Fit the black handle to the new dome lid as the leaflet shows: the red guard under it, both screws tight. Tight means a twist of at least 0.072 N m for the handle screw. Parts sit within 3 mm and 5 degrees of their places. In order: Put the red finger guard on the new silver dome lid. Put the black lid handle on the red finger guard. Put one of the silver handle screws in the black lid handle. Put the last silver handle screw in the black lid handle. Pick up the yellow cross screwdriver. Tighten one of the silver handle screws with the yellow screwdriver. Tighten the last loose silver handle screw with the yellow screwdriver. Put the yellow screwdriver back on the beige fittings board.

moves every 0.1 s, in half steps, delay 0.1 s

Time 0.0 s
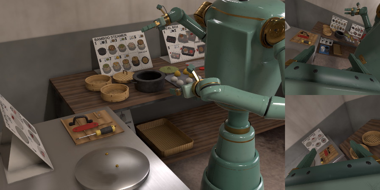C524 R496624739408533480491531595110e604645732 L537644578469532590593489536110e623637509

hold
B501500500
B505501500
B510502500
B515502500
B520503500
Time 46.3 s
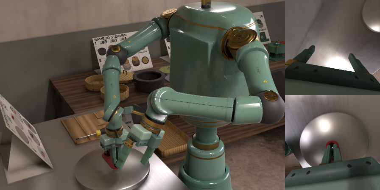C524 R468712547500600500413500451009e468618609 L486659467456589486558540570110e582613465

R503510503
R499510502
R499508502
hold
R500500500
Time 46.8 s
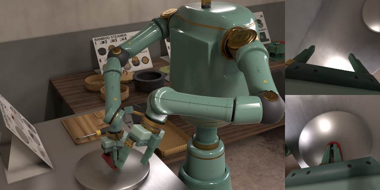C524 R469715548500600500413500451009e469620609 L486659467456589486558540570110e582613465

R500500500
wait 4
R500498500500500500504
hold
hold
R502496501
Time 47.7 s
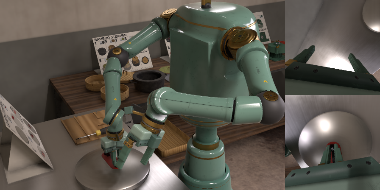C524 R469715548500600500413500451013e469620608 L486659467456589486558540570110e582613465

R502488501499500502504
R500474500
R499460502
R500448508498502499500
R495442519496504501500
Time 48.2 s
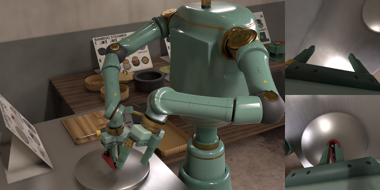C524 R469708548499600500413499451017e467616609 L486659467456589486558540570110e582613465

R485448539490508507500
R478460562484510512505
R469476587478516519500
R464488606475520522500
R464498614478522521500
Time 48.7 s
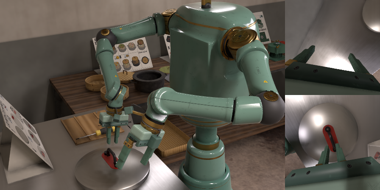C524 R462698564487598486409482462022e456604628 L486659467456589486558540570110e582613465

R464504619482526518500
R463510623490528512500
R464512627498528508504
R465512625501530504500
R465514629504532501500
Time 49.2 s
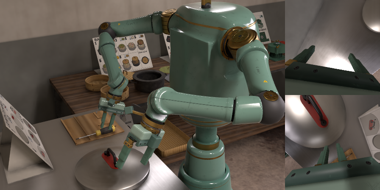C524 R452699597470593480406468488026e455604662 L486659467456588486558540570110e582613465

R466516628504532499500
R467516626504532501500
R467516626504532501500
R468516628504532501500e549502578
R467518626504530499500e549500570
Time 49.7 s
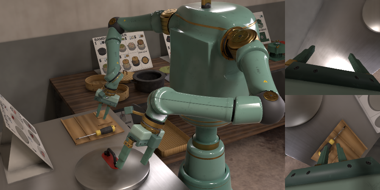C524 R442703631466594493407467516026e464604688 L486659467456589486558540570110e582613465

R469520626505530497500e542496556
R472520623502528492500e536490543
R472522621500526484500e533494536
R475528620499526475500
R479534617497524468500
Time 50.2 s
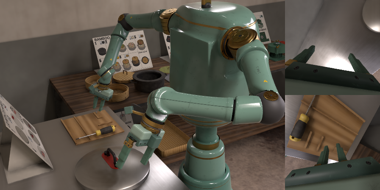C524 R434710665475597503412476540026e476603703 L486659467456588486558540570110e582613465

R482532601494520469500
R483528581493516473500
R489522555493510481500
R493516533494506490500
R497508518
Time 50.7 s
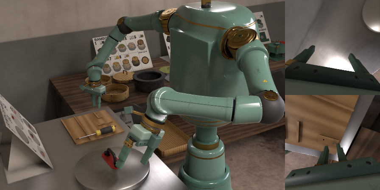C524 R429718687499600500416499554026e475607701 L486659467456589486558540570110e582613465

hold
hold
hold
R502508501500500500503
R502518501500500500497
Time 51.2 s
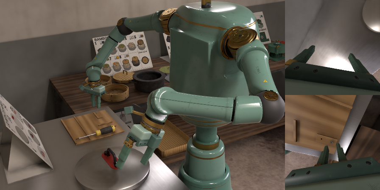C524 R429719689500600500416500554026e475608701 L486659467456589486558540570110e582613465

R501526498
R501530498
R500528500502502501497
R500522500
R500514500500500500497
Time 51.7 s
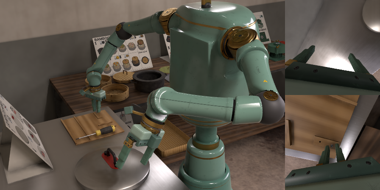C524 R429727688500600500417500555020e473613697 L486659467456589486558540570110e582613465

R500506500
hold
hold
R500500500500500500497
hold
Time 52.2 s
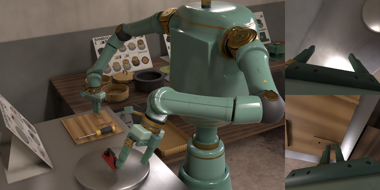C524 R429728688500600500416500555014e473615696 L486659467456589486558540570110e582613465

R500500500500500500497
hold
R502498501500500500497
hold
hold
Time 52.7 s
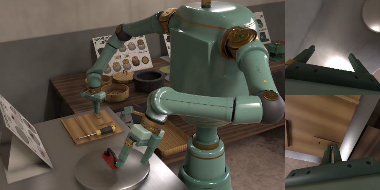C524 R429728688500600500416500555008e472615696 L486659467456589486558540570110e582613465

R500500500
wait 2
R500486500
R500474500
R502470501
R502472501
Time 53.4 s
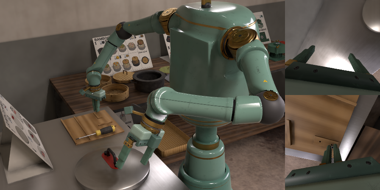C524 R429724688500600500416500555008e473612697 L486659467456589486558540570110e582613465

R500482500
hold
R501500498
hold
R501498498
R503494488501498502500
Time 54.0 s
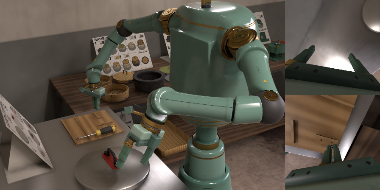C524 R429722688500600500416500555008e474610699 L486659467456589486558540570110e582613465

R505490474502494507500
R507484454504488514500
R509478432507484521500
R512476414507480525500
R512474397506474531500
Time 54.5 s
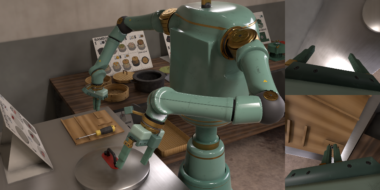C524 R431717676487599504412487546008e474606701 L486659467456589486558540570110e582613465

R513474389506470531500
R514478385503468526500
R517480382501466517500
R520482379502464509500
R522484379501462502500
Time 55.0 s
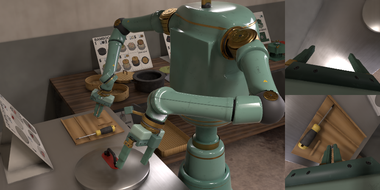C524 R436711645465594499408466518008e471607697 L486659467456589486558540570110e582613465

R522486379500462500500
R524486380501462498500
R525488380501464496500e462502423
R527492383503466488500e461496410
R529492381507466481500
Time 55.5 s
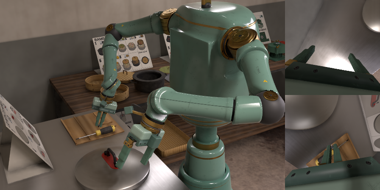C524 R442708613469594488407467484008e461610679 L486659467456589486558540570110e582613465

R530496386513468477500
R531500390516470471500
R527504404516476473500
R523506419513482477500
R519508441509486484500
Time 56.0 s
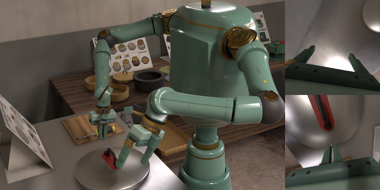C524 R450708584494600496410493456008e455610648 L486659467456589486558540570110e582613465

R512506464505492491500
R507502483503496497500
hold
R500500500
hold
hold
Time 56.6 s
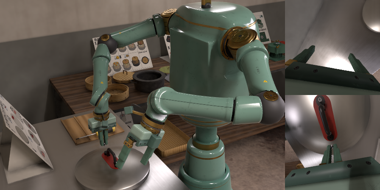C524 R452709577500600500413500451008e456612636 L486659467456589486558540570110e582613465

R503502497
R507506490500498500500
R509510482
R510514480500498500500
R509516484
R506514493
